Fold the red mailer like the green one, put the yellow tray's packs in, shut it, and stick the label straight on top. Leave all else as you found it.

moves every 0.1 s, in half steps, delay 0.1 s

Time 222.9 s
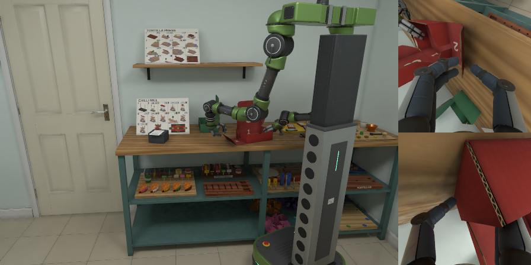C517 R629655747439562550424474440029t500476645i512523646m488523646e710590652 L540642707560570540430570483020t500519645i512482647m488482646e583588629

R504488494496504495500
R511464483487508486500
R515444476477510476500
R513436476467508473500
R508440480461506473500
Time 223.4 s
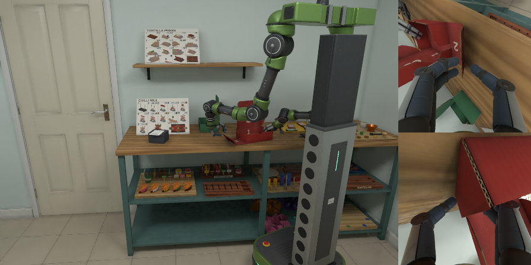C517 R631651746445568549421475444029t500477645i512523646m488523646e711590652 L540642707560570540430570483020t500519645i512482647m488482646e583588629

R502448489456502477500
R498456494454500482500t500504500i500496500m500495500
R496462501452498485500
R497468510452496489500i500496500 L499518504
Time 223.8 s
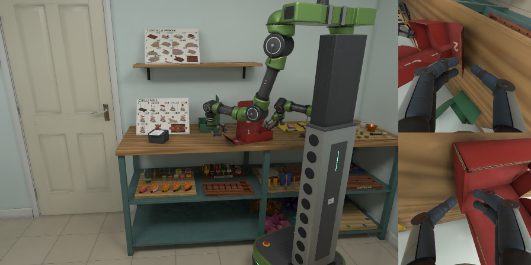C517 R632643743456583534416475452028t500477645i512522646m488522646e705591657 L540642707560570540430570483020t500519645i512482647m488482646e583588629

R500476517452494496500t500504500i500496500m500495500 L495558517500504500500
R500482519458494500500i500496500m500495500 L503586527500508500500
R501488515471496502500t500504500i500496500m500495500 L522590533
Rt500504500i500496500m500495500 L535568528
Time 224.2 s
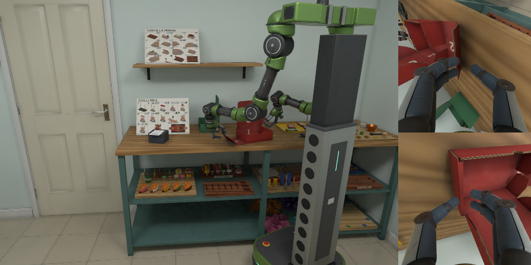C517 R631639745458590511416467457017t500482645i512517646m488516647e696591666 L540648709561570539430570484020t500519645i512482647m488482646e581587631

Ri500496500m500495500 L534540518
R503504497t500504500i500496500m500495500
R503514497t500504500i500495500m500495500
R503524497i500495500m500495500
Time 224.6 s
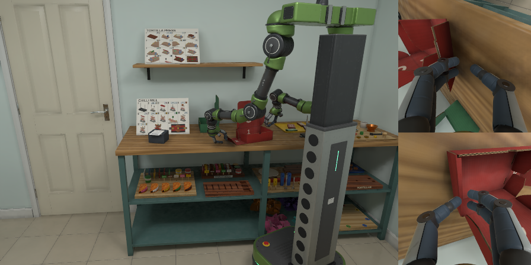C517 R631639746458591504417463459008t500486645i512513646m488510647e694591669 L544657712561570537430570485020t500519645i512482647m488482646e581586633

R502532499t500504501i500495500m500495500
R500528500t500504501i500495500
R502520499t500504500i500495500
Rt500502499i500498499m500498499
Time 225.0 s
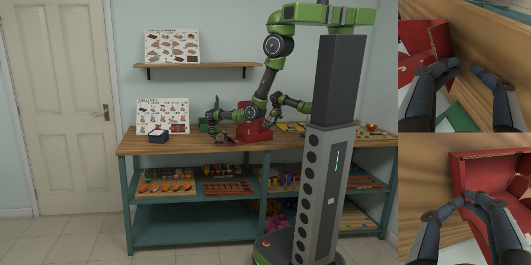C517 R631643745458591504417463459000t500491646i512508647m488505647e694591669 L544658712561570537430570485020t500519645i512482647m488482646e581586633

Rt500504498i500495498m500496498
hold
hold
hold
hold
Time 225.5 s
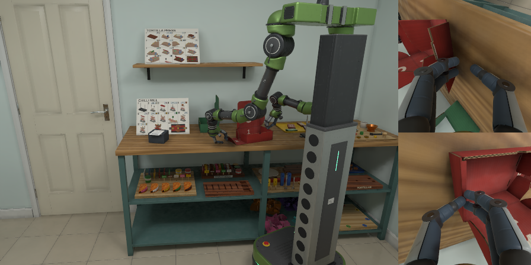C517 R631643746458591504417463459000t500493645i512507646m488504646e694591669 L544658712561570538430570485020t500519645i512482647m488482646e581586633

L521498505
L541498513
L560500521
L568500525
L566502526
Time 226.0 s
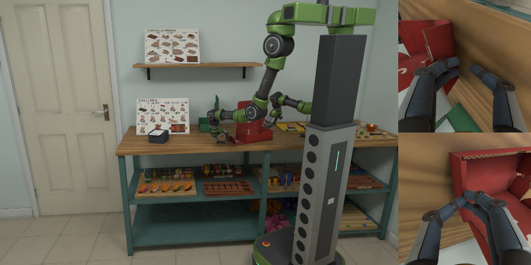C517 R631643746458591504417463459000t500493644i512507646m488504646e694591669 L549658714561570537430570485020t500519645i512482647m488482646e583587633

R501506497 L561502523
L551502518
L539502514
L529500511t500501501
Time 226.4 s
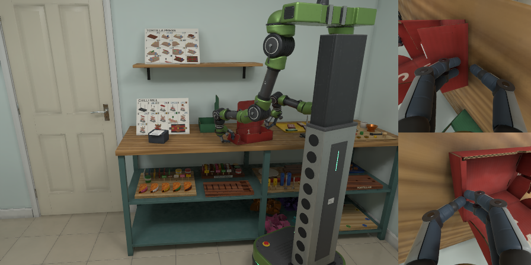C517 R631643746458591504417463459000t500494644i512507646m488504646e694591669 L558658718561570537430569485017t500518645i512485645m488482646e587588632

L522498507t500502501i500494502
L517488505
L511476502i500493502
L514460504i500495502
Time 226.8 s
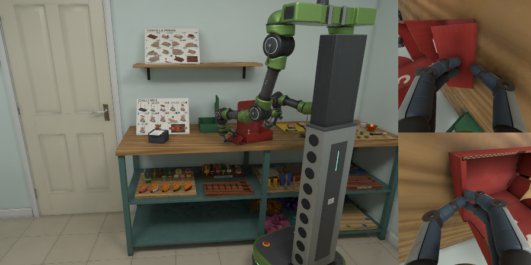C517 R631643746458591504417463459000t500494644i512507646m488504646e694591669 L561657719561570537429569485020t500520646i512484646m488482646e588588631

L518448504i500496502
L529438511t500496499
L541432515t500495499
L557436523t500493498i500499500
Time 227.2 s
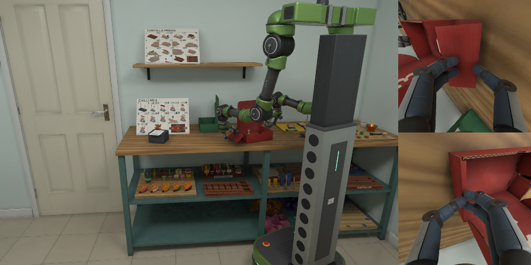C517 R631643746458591504417463459000t500494644i512507646m488504646e694591669 L563651719560570538429569485026t500524647i512480648m488482646e590589630

L567444523t500492498
L563460522t500486497i500501499
Ri500498499 L543472515t500491497i500494499m500492500
L501468497t500507499i500487499m500486500
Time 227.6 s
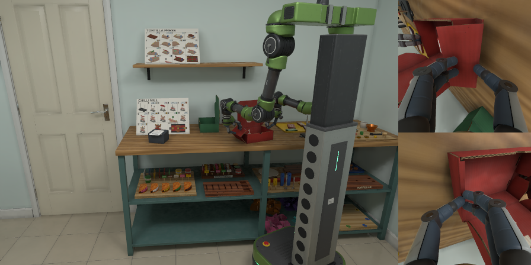C517 R632643746459591505416464459000t500492645i512505646m488502645e695591669 L570641723560571538429568485024t500522646i512479647m488482646e592589629

L460454482501500497500t500511499i500486499
L421458468505500502500t500511500i500490500
L399480459506498506500i500496500
L389508454510498509500t500503501i500501500
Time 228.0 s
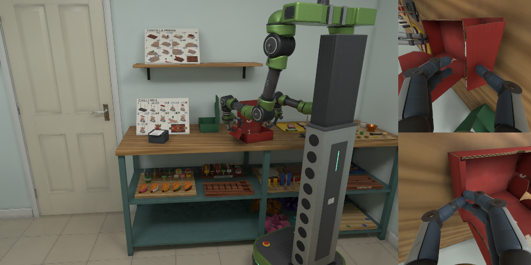C517 R632643746458591505417464459000t500493644i512506646m488502645e695591669 L568636722560570538429569485045t500530645i512467646m488469647e591589629

L391530455510498511500
L415560464508500510500
L445582477
L474572486
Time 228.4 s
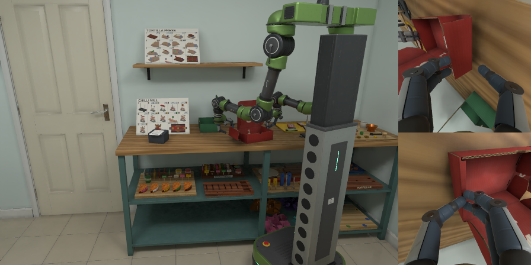C517 R632643746458591505417464459000t500493644i512507646m488502645e694591669 L551639715557571542426566488049t500533645i512467646m488468647e588589628

L489546493501498504500
hold
hold
hold
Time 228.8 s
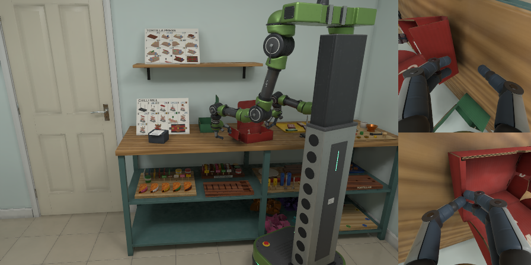C517 R632643746458591504417464459000t500493644i512507646m488502646e694591669 L547648714555572543425565489049t500533646i512467646m488468647e587589628

hold
L542494517502502495500
L579490532504504488500
L594496537505504483500
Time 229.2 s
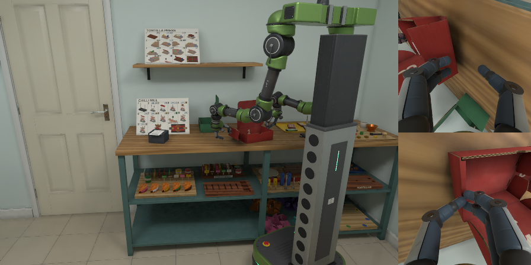C517 R632643746458591505417464459000t500493644i512507646m488502646e694591669 L548648714555572543425565488049t500533646i512467646m488468647e588589628

L578504530506506481500
L557516523508506480500
L545520518508506480500m500499500
L542508517
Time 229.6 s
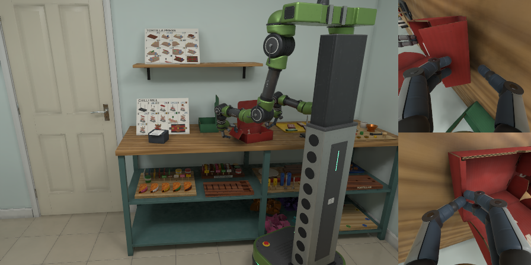C517 R632643746458591504417463459000t500494644i512507646m488502646e694591669 L561648719563565543431572493048t500533646i512468646m488468647e590589628

L541490515503500497500
L546476516497496510500
L552472516491494522500t500499500m500501500
L553474519488490534500i500500501
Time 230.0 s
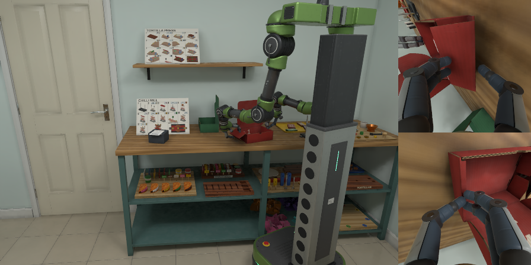C517 R632643746458591504417464459000t500494644i512507646m488502646e694591669 L568648722566561544434575495048t500533646i512468646m488468647e591589628

L554480521490488539500
L555486523492488543500t500494499i500503500m500503500
L555496523493486547500t500488498i500507499m500507499
L550506523496486550500t500480495i500513497m500512497
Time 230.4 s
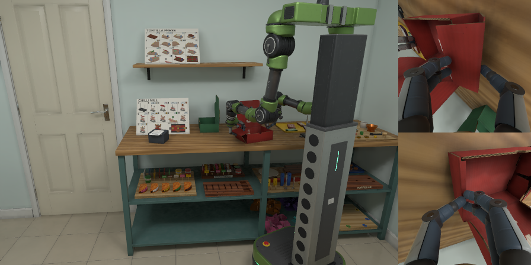C517 R632643746458591505417464459000t500493644i512507646m488502646e694591669 L575645725550575543421560486051t500536646i512468647m488469647e596590624

R499502496498502501500 L542514517499484551500t500480494i500514496m500514496
R496468495496510499500 L534522512503482552500t500490497i500507498m500506498
R494434494493522498500 L523524507508480554500t500496501i500506500m500503501
R483416489491544499500 L518526504513480550500t500499502i500501501m500499502
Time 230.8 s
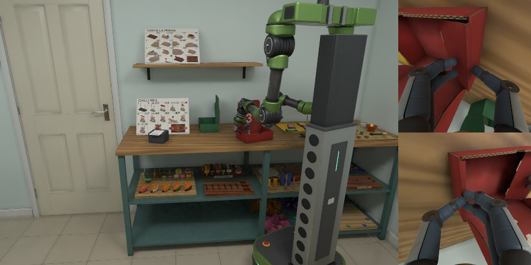C517 R632643746459591504416463460000t500492645i512506646m488502646e694591669 L581647728524586544410537478023t500520642i512479644m488482643e600591622

R474422480490566501500 L513530500515482548500i500502501
R469440473494580513500 L506526498519484542500t500495499m500501500
R463452468500586525500 L501520497521486537500t500492498i500502500
R461462467502590537500 L501516496521486531500t500489497m500503499
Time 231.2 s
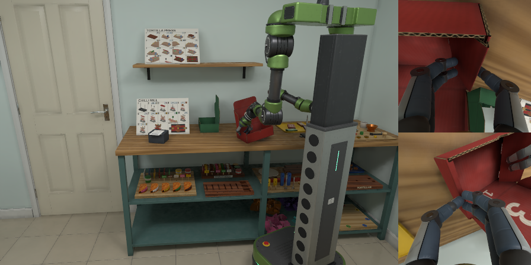C517 R629631744460591512408462487000t500490646i512504645m488501645e691590671 L582650728496586551406513470027t500525645i512480645m488481645e602591619

R457470466497594546500t500507497 L501514496520488527500t500488496i500502499
R452478466486600550500 L501514496521490522500t500486495m500503499
R446484468474604552500 L499516498519492519500t500484495i500505499
R441492470460608548500t500509497m500499500 L499516498520494514500t500480495m500502499
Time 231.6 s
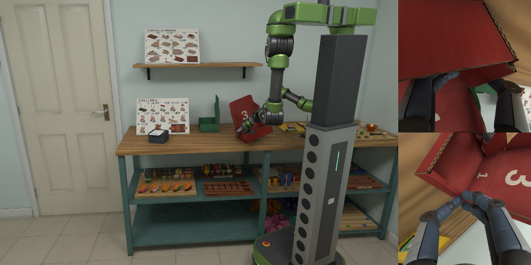C517 R625625740455582535422445530000t500488646i512503645m488501645e695591667 L580651728478577559407501464032t500531645i512481644m488483644e602591617

R435500472449608543500i500499500 L502514499519494512500t500476494i500505499m500502499
R431506471442606533500t500501501 L504512501514496510500t500474494i500505499m500502500
R422510470438600522500i500497500 L507512502512496509500t500472493m500503499
R428508476440598504500i500497499 Lt500480494i500512496m500503499
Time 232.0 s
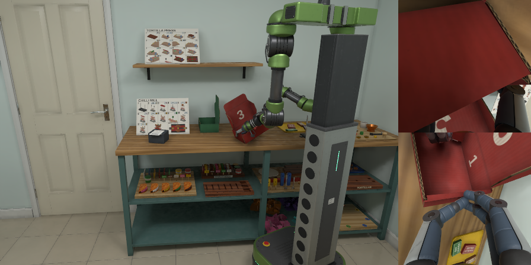C517 R618622737459581542467443576000t500498642i512506646m488503646e694591668 L579653727472571565408500461029t500529645i512480645m488485643e602591615

R436500476446590491500t500501500i500497499m500496498 Lt500488496i500519493m500507498
R436502474458586483500t500502499i500496498m500495498 L498502494501498504500t500489497i500520493m500508498
R433504471471586478500t500503499 Lt500488497i500520493
R424508469488590483500t500504499i500495498m500494498 Lt500486496i500520492m500508497
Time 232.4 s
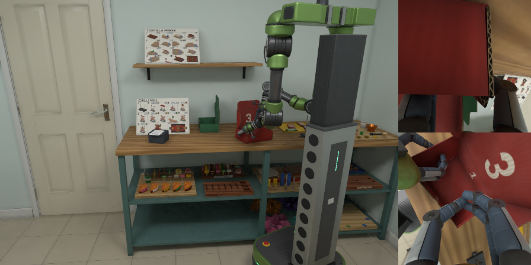C517 R608624734479592533511469594000t500496643i512505646m488503646e684589676 L579654728468567567409497460017t500518643i512481645m488487643e602591616

R417512468504594488500t500505499i500495498m500494497 Lt500484495i500521492m500509497
R410518466516598492500t500499501i500499500m500498499 Lt500483494i500522491m500510496
R407520465525598491500t500498501m500499499
R405520465526598491500m500499499 Lt500482493i500524490m500512495
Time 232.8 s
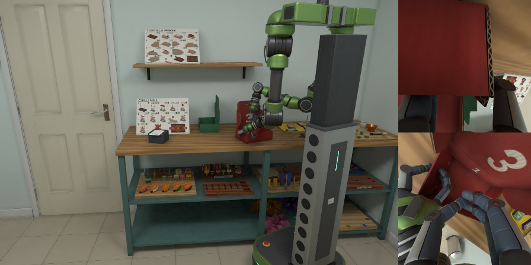C517 R596626729505594534552468579000t500497643i512505646m488503646e674586678 L579653728467567567409496459015t500517643i512482645m488488644e603591616

R407526469526594489500m500499499
R419548482511580483500 Lt500481492i500525489m500513494
R437572495493562479500
R463568502486540484500
